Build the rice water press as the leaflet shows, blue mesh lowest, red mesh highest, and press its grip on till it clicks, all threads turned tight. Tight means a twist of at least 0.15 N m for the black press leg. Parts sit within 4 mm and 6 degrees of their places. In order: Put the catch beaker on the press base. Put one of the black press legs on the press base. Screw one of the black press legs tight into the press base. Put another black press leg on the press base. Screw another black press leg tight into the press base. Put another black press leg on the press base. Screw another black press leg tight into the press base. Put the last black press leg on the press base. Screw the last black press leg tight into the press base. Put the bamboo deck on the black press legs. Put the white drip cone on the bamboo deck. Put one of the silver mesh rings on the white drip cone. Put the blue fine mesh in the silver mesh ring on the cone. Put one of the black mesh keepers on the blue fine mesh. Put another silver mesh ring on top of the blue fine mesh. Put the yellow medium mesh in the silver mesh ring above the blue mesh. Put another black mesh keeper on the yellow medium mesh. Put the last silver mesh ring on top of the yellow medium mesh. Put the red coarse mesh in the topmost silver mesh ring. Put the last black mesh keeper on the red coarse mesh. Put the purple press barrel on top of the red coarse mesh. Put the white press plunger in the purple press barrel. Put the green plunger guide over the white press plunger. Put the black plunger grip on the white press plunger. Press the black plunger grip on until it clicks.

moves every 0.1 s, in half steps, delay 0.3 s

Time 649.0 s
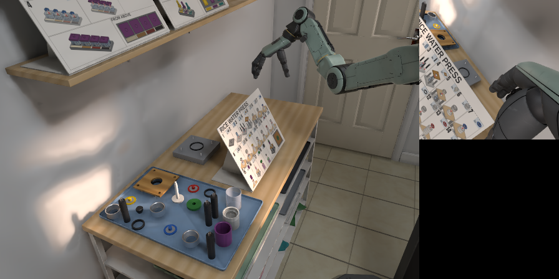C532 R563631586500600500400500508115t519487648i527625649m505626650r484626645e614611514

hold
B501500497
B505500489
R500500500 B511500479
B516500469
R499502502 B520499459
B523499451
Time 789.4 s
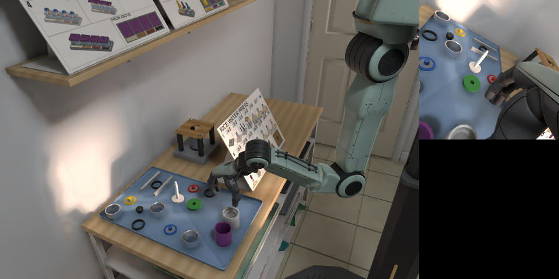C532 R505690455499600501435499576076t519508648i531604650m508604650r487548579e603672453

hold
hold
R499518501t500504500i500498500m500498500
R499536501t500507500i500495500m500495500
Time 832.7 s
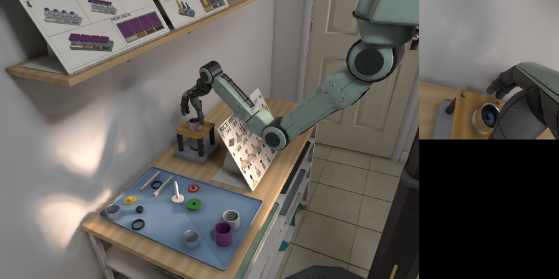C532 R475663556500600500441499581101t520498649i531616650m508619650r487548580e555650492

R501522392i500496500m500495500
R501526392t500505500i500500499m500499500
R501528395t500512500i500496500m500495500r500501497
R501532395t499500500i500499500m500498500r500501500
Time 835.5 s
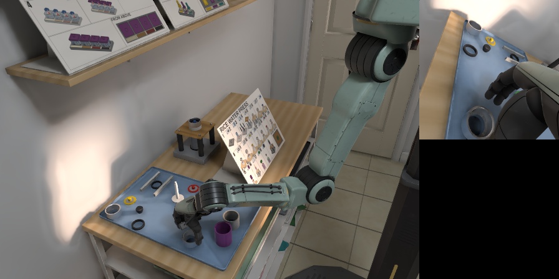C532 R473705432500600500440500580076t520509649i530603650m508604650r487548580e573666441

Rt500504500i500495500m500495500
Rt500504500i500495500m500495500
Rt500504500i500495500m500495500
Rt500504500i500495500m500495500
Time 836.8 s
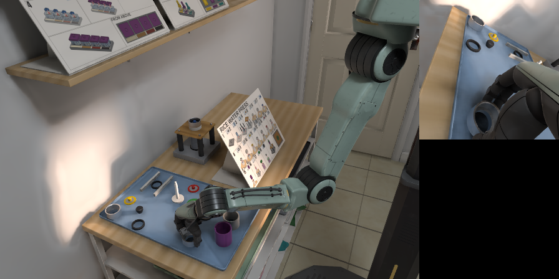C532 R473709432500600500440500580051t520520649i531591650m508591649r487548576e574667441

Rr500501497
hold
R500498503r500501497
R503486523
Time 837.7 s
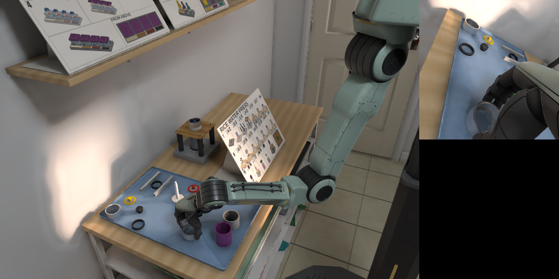C532 R474704438500600500440500580051t520520648i531590650m508590650r487550569e575667443

R506468595
R504466596
R504464596
R501462596
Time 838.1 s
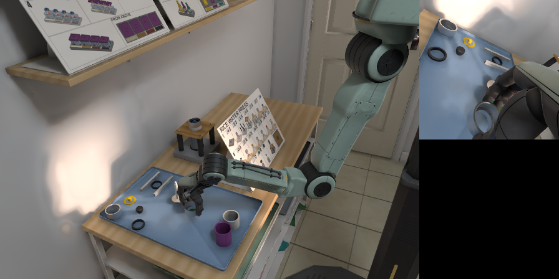C532 R475697458500600499440501580051t520520648i531590650m508590650r487551567e577668449

R500460595
R501460593
R500460592
R498458593
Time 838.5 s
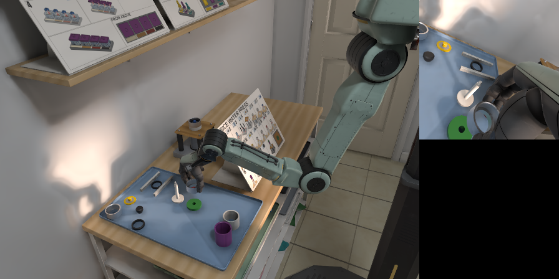C532 R476689480500600499440501580051t520520648i531590650m508590650r487551567e575668455

R498458593
R498460593
R497460592
R496460593
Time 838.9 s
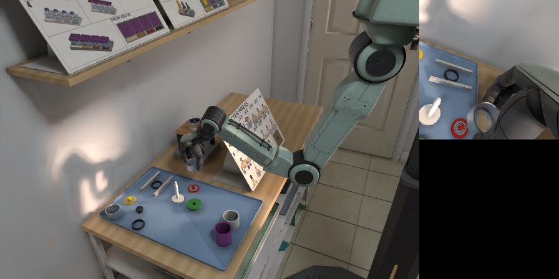C532 R475680500500600499440501580051t520520648i531590650m508590650r487551567e570665462

R497462595
R497464595
R498466596
R497470598
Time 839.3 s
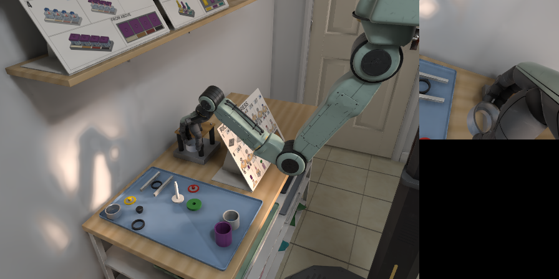C532 R475671521500600499440501580051t520520648i531590650m508590650r487551567e562661472

R497476598
R499480599
R500486598
R501494591
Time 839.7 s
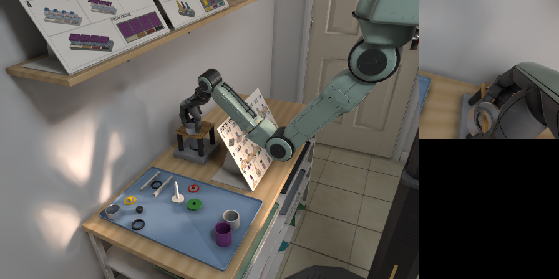C532 R474664543501600499440501580051t520520648i531590650m508590650r487551567e556654484

R501506571
R501516545
R499512518
hold
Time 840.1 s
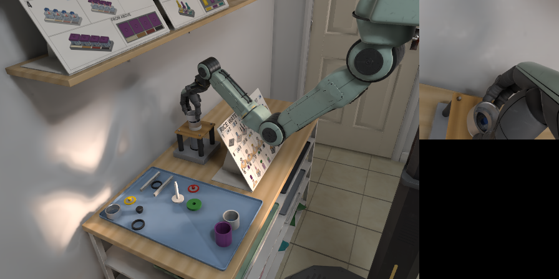C532 R474661564501600499440501580051t520520648i531590650m508590650r487551567e553646496

R500500497
hold
R500502500
R503512497503500500500
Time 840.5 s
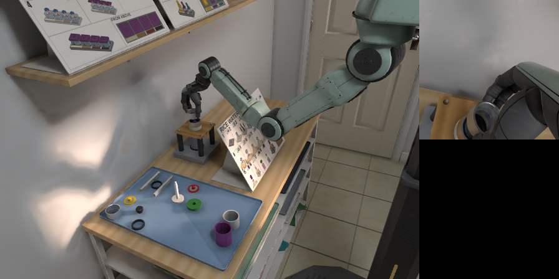C532 R473663571500600499440501580051t520520648i531590650m508590650r487551567e553645499

R504520496504500499500
R504518496
R501514499
R500514500
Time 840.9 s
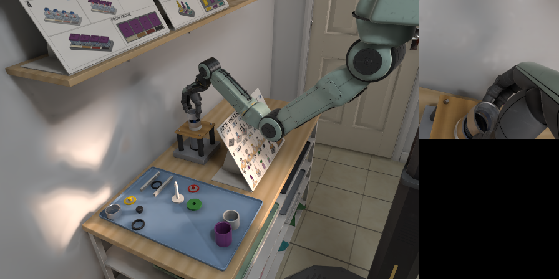C532 R474664570500600500440500580051t520520648i531590650m508590650r487551567e554646498

R499512501
hold
hold
hold
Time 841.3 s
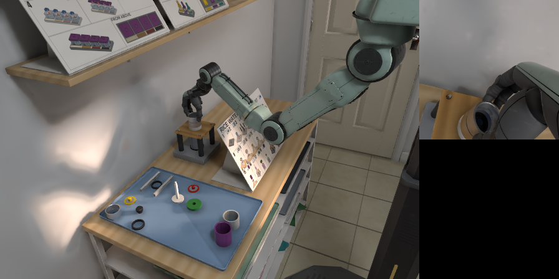C532 R474668570501600502440499580051t520520648i531590650m508590650r487551567e555647497

Rt501510499i500495500m500495499
R500500500t500503500i500498500m500498500
R500498500t500499500i500501500m500501500
R500498500
R500492500i500501500m500501500
R500486500t500499500i500501500m500501500
R500474500t500497500i500503500m500503500
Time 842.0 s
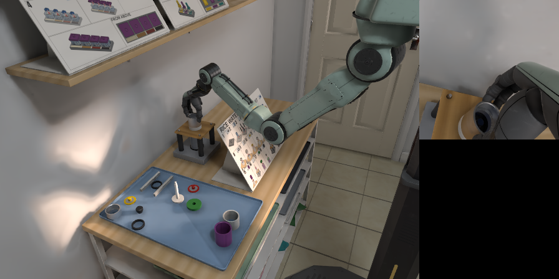C532 R474669570501600502440499580054t520518649i531591650m508591650r487551567e555647497

R500464500t500493500i500507500m500507500r500499504
R500462500t500495500m500507500r500498506
R500468500t500498500r500499507
R500482500r500499507
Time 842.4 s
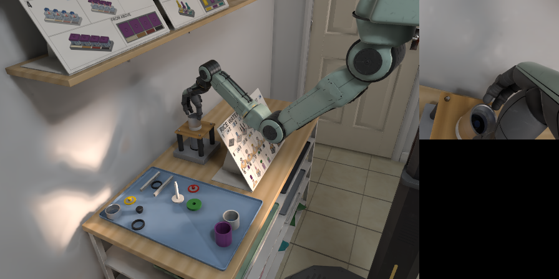C532 R474664570501600502440499580058t519517649i531594650m508593650r487551567e554646497

Rr500499506
Rr500499505
hold
R499500496t500502500i500498500m500498500
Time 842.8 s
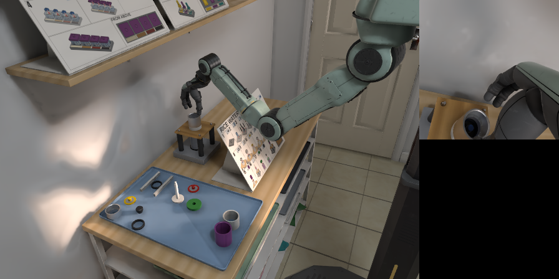C532 R474659570501600502440499580067t519513649i531599650m508599650r487549576e552644499

R483496478500496500500t500506500i500495500m500494500
R464494454500492500500t500509500i500492500m500491500
R450496431500490500500t500511500i500490500m500489500
R441502420500488500500t500511500i500489500m500489500
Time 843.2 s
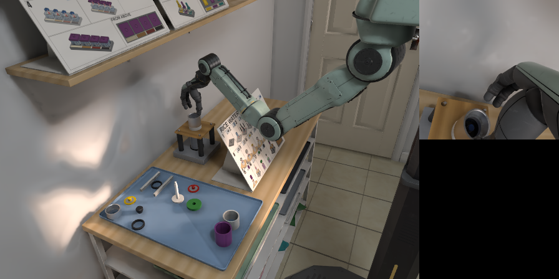C532 R474659569501600502440499580065t519514649i531598650m508598650r487549580e552644499

R437508416500490500500t500509500i500494500m500494500
R435512415499494501500t500502500i500494500m500495500
R437514416499496501500t500502500i500497500
R437516416500496500500t500505499i500495499m500495499r500500499
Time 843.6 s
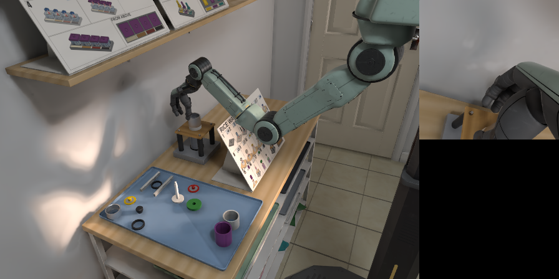C532 R462659554501600502434499575040t519527649i531586650m508585650r487549580e548644493

R437518416500496500500t500501500i500499500m500499500r500499500
R437518416499496501500t500501500r500500501
R435518417499496501500t500499500m500502500r500500501
R437516419499496501500
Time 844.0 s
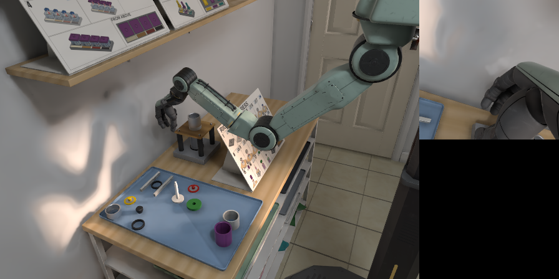C532 R448662535501600502431499573030t520531648i531581650m508581650r487549579e542644484

R434516419499494501500
R434516419499490501500
R434514419500488500500
R434512419499486501500
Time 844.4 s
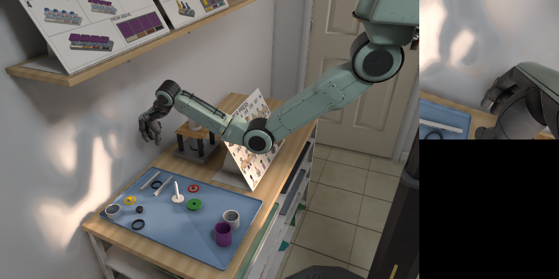C532 R434666516500600501429500571032t520531648i531582650m508582650r487548580e536641476

R434512422499484501500
R438514426499482501500
R451514441500484503500
R467516462500488503500
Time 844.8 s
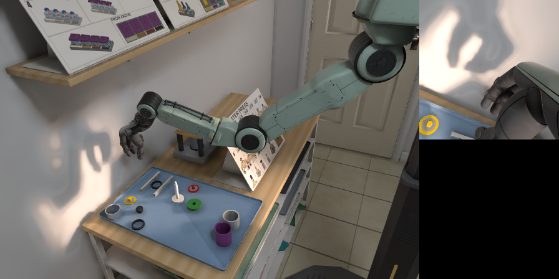C532 R419670498501600500423501564032t520531648i531582650m508582650r487548580e528635468

R484510482
hold
hold
hold
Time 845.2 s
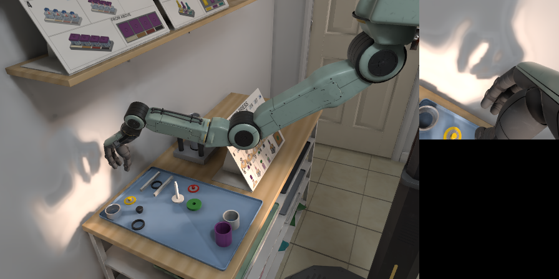C532 R409673487500600500417500555032t520531648i531582650m508582650r487548580e522628464

hold
R499504501
R500514503e499512501
R501526501e500528500
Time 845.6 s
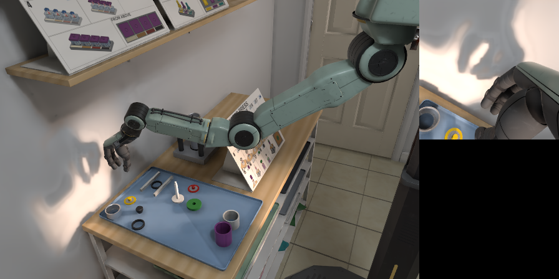C532 R409673487500600500417500555032t520531648i531582650m508582650r487548580e522628463

R501540499e500538500
R499546499e500540500
R500546500e500540500
R500540500e500538500
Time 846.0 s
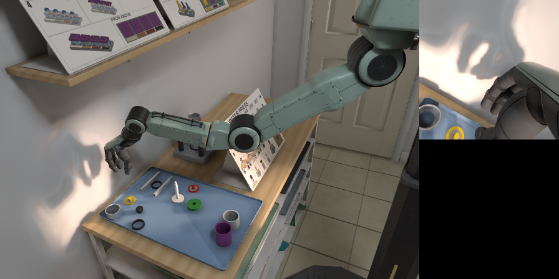C532 R409677487500600500417500555032t520531648i531582650m508582650r487548580e522630464

R501536501e500538500
R501536501e500538500
R500536500e499536501
R500536500e499536501
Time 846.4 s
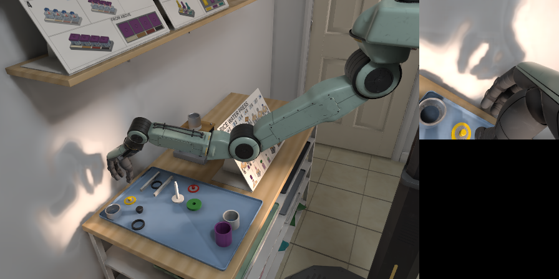C532 R409687487500600500417500555032t520531648i531582650m508582650r487548580e522639464

R500536500e500536500
R500534500e500536500
R500536500e500536500
R500534500e500536500
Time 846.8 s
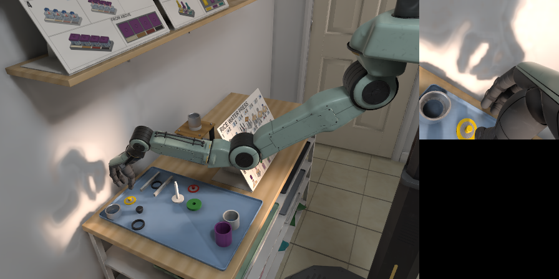C532 R409695487500600500417500555032t520531648i531582650m508582650r487548580e522647464

R500528500e499536501
R500514500e497526500
hold
hold
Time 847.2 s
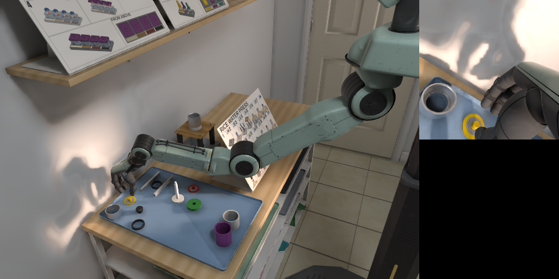C532 R409703487500600500417500555032t520531648i531582650m508582650r487548580e522655464

hold
hold
R501522501i500498500m500499500
R501542501t500503500i500495500m500496500
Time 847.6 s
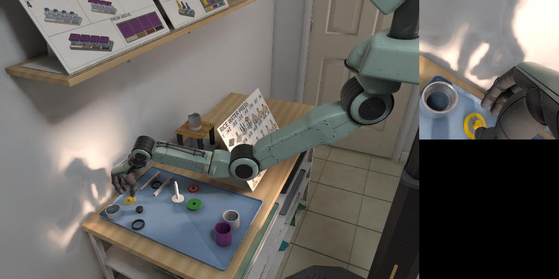C532 R409704487500600500417500555032t520531648i531582650m508582650r487548580e522659464

R503544500t500504500i500494500m500495500
R500530500i500494500m500495500
R500514500t500503501i500494500m500495500
Rt500503500i500494500m500495500
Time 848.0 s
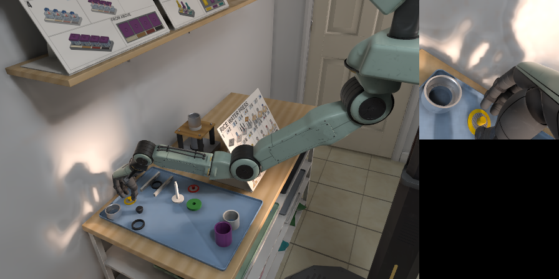C532 R409710487500600500417500555028t520532648i531578650m508580650r487548580e522659464

Rt500504500i500494500m500495500
Rt500505500i500494500m500495500
Ri500494500m500495500
Rt500504500i500493500m500495500
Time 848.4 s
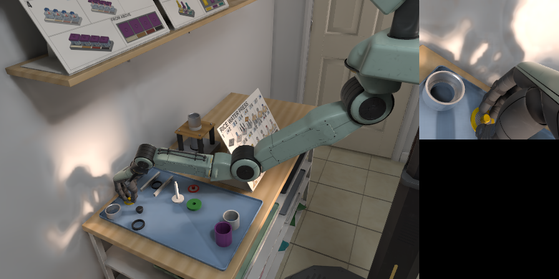C532 R409712487499600500417500555017t520536649i531571650m508574650r487548580e522660464

Rt500505500i500496499m500495500
Rt500505500i499499499m500495500
R503506500t500502499i499496498m500499499
Rt500505498i499494498m500498498r500500498
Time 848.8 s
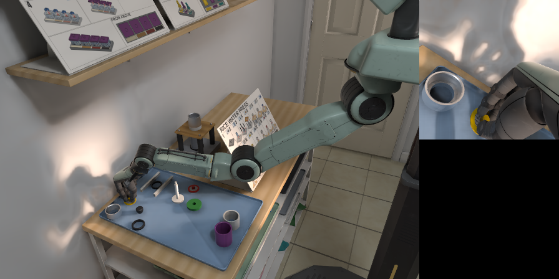C532 R409712487499600500417499555006t520541649i531565651m508568650r487548580e522660464

Rt500506498i499492499m500497498r500500496
Ri499494498
Rr500500496
R500504500i498496498r500500497
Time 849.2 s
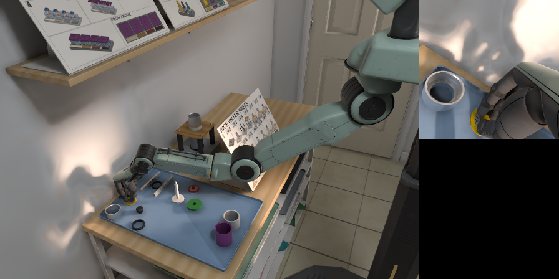C532 R409712487499600500417500555004t520542649i532564650m508567650r487548579e523660464

R500498500i499499499r500500497
R501490501r500500497
R500482500
R500478500t502507498i500501500r500501497
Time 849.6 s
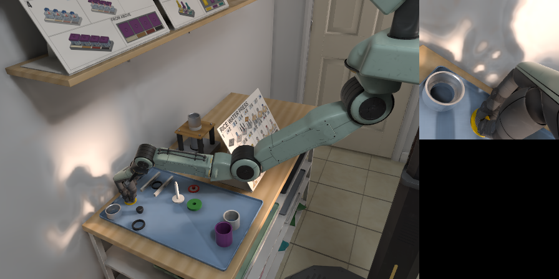C532 R409712487500600500417500555002t519542649i531560650m508566650r487548574e522660464

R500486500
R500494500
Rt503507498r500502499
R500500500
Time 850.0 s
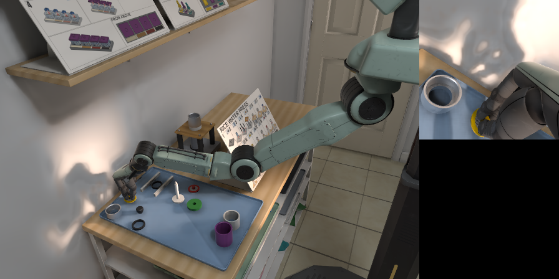C532 R409709487500600500417500555002t518541649i531560650m508566650r487549571e522660464

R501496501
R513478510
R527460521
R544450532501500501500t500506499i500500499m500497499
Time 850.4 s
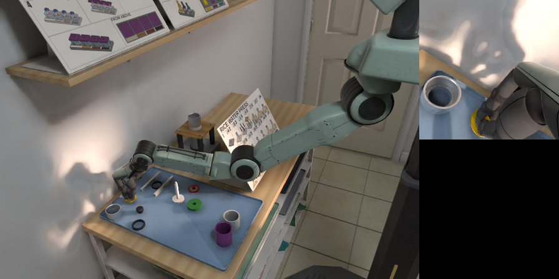C532 R409708487500600500417500555002t519542649i531560650m508566650r487551569e522660464

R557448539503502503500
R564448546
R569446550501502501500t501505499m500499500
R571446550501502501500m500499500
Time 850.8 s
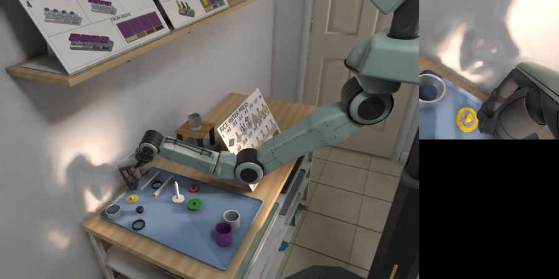C532 R416699492498600501417498555000t520545648i530557649m508563649r487551569e526664465

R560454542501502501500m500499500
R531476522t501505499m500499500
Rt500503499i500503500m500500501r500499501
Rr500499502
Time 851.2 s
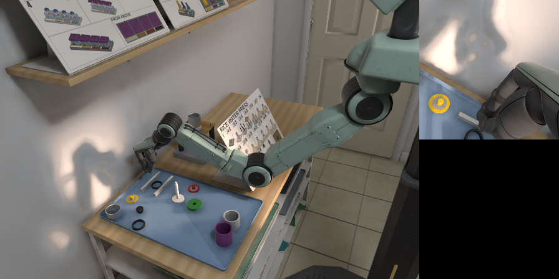C532 R431687503495600502418495557000t519546648i530557649m508562648r487551569e534672470

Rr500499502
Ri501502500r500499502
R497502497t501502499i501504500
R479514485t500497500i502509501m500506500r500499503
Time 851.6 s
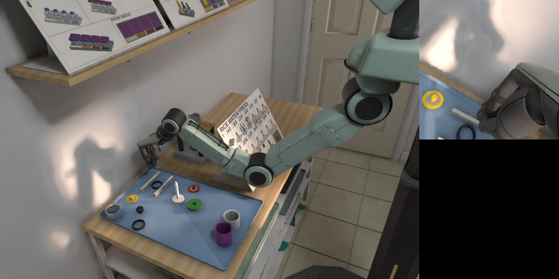C532 R433686504496600502418495557000t519546648i529557649m508562649r487550571e535673471

R460528472499498499500t500490501i503518502m500514501r500499506
R444540463t500485501i501520501m500519501r500499507
R433548457499498499500i500517500m500514500
R432550456499498496500i499509499
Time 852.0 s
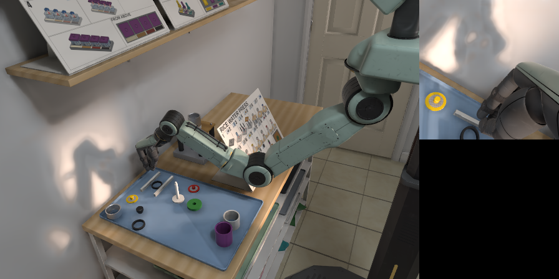C532 R430688502496600502418496557000t519544648i530562650m508565649r487549574e534673470

R439546457497498497500
R454540469
R471532481500500500500
R487516490
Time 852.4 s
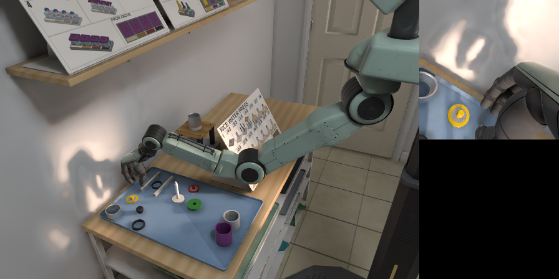C532 R416698493500600501417500555031t519531649i531581650m508581650r487548580e527666467

hold
hold
R500502500t500502500
R499520501t500505500i500496500m500497500
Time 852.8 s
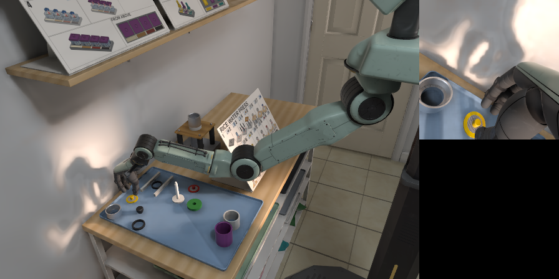C532 R411704489501600500417501555032t519530649i531582650m508582650r487548580e523660465

R497540500t500506500i500495500m500495500
R497540500t500506500i500495500
R500528500t500505500i500495500m500495500
R500514500t500505500i500495500m500495500
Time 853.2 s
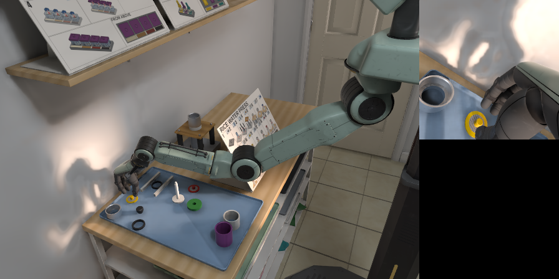C532 R411707489500600500417500555027t519533649i531580650m508580650r487548580e523661465

Rt500505500i500495500m500495500
Rt500505500i500495500m500495500
Rt500506500i500495500m500495500
Rt500506500i500494500m500495500
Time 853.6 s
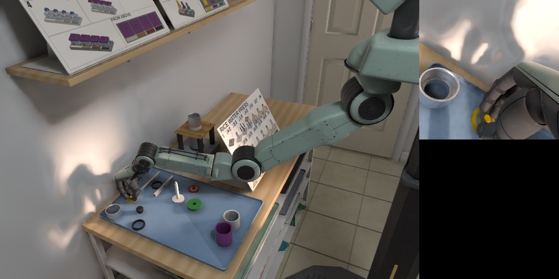C532 R411712489500600500417500555015t519539649i531573650m508574650r487548580e523661464

Rt500506500i500494500m500501500
Rt500501499i500494499
Rt500505498i499499499m500496498
Rt501508497i499499499m500493498r500500497
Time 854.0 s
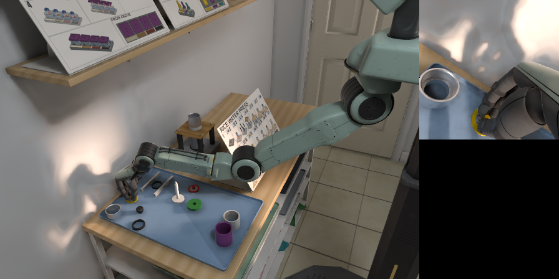C532 R410712489500600500417500555006t519544650i531567650m508570651r487548580e523661464

Rr500500496
hold
Rr500500496
hold
